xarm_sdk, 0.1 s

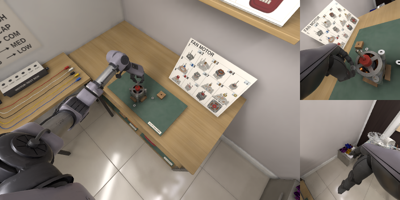R 403 -362 246, 31 13 -94, 38 -92 0, 96, tips 15 -12 123, 26 105 124, 5 106 125, -16 106 122, -40 102 103. L 525 442 102, 1 0 -100, -72 69 -1, 7, tips 14 -31 124, 22 -60 125, 5 -45 63, -12 -42 56, -27 -39 52. Base. Head 43 63. Camera 206 43 833, 33 31 -89, 68 -73 0
right.set_servo_cartesian([402.6, -362.0, 246.4, -179.8, -19.8, 22.6])
right.set_gripper_position(850)
right.move_thumb(15.0, -12.0, 123.1)
right.move_index(25.9, 105.4, 124.4)
right.move_middle(5.0, 106.2, 125.3)
right.move_ring(-16.1, 106.2, 121.7)
right.move_little(-39.7, 102.0, 103.2)
left.set_servo_cartesian([524.7, 442.4, 101.6, -179.7, 0.2, -133.7])
left.set_gripper_position(60)
left.move_thumb(14.4, -30.5, 123.9)
left.move_index(21.6, -59.5, 125.1)
left.move_middle(5.0, -45.1, 63.4)
left.move_ring(-11.7, -41.6, 56.0)
left.move_little(-27.5, -38.9, 51.7)
base.move(0.0, 0.0, 0.0)
head.move(43.2, 63.1)

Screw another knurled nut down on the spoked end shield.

right.set_servo_cartesian([402.6, -362.1, 246.5, -179.8, -19.8, 22.6])
left.set_servo_cartesian([524.7, 442.7, 101.6, -179.7, 0.2, -133.7])
left.set_gripper_position(92)
left.move_thumb(14.4, -28.3, 124.2)
left.move_index(21.5, -62.0, 125.1)
left.move_middle(5.0, -45.0, 63.5)
left.move_ring(-11.7, -41.5, 56.0)
left.move_little(-27.3, -39.2, 51.3)
base.move(0.0, 0.1, 0.0)
